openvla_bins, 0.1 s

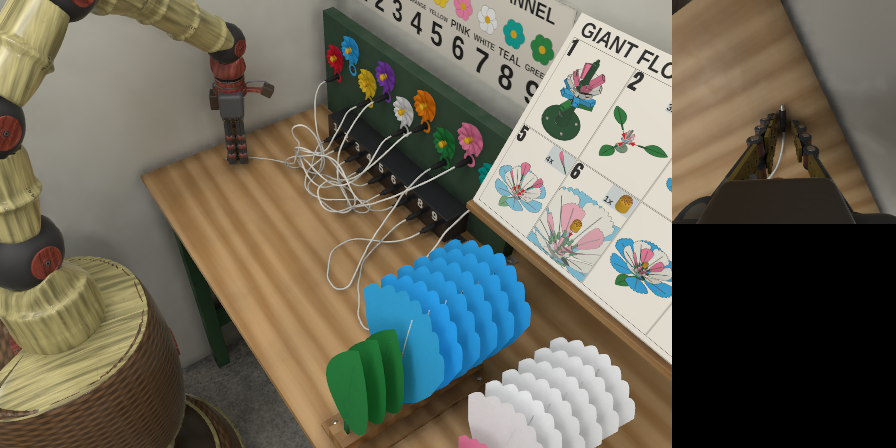R -230 -170 1450, -2 72 69, -11 -69 71, 24. Camera 919, -4 -71 -71

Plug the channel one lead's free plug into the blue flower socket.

128 129 128 128 128 128 46
